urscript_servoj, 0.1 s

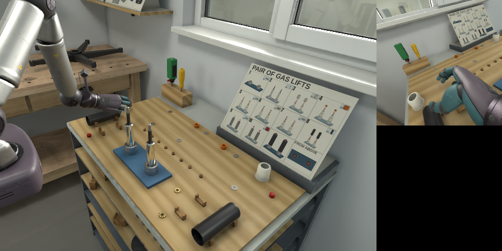R joints -36 49 7 114 47 -56 44, 544 287 107, 59 54 -60, 72 -69 8, 60, tips 15 9 124, 24 84 125, 6 84 125, -10 40 66, -21 39 60. Torso joints 718. Base. Camera 101 -680 629, 57 64 -52, 77 -64 5
servoj([-0.6274, 0.8538, 0.1156, 1.9902, 0.8241, -0.9689, 0.7710])
rq_move(96)
set_thumb([0.015, 0.009, 0.124])
set_index([0.024, 0.084, 0.125])
set_middle([0.006, 0.084, 0.125])
set_ring([-0.010, 0.040, 0.066])
set_little([-0.021, 0.039, 0.060])
set_torso([0.718])
set_base([0.000, 0.000, 0.0000])

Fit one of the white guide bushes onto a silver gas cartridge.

servoj([-0.5666, 0.8502, 0.1081, 1.8482, 0.7192, -0.6830, 0.6331])
rq_move(95)
